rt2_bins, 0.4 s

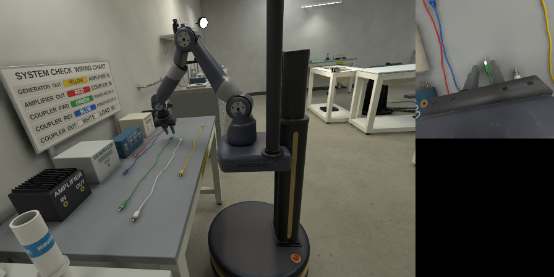R 473 -168 45, 0 -45 -89, -100 -1 0, 28. Base. Camera 80 922 444, 15 -91 -38, -99 -11 -10

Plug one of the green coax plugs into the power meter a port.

0 127 128 114 128 128 123 189 128 128 128
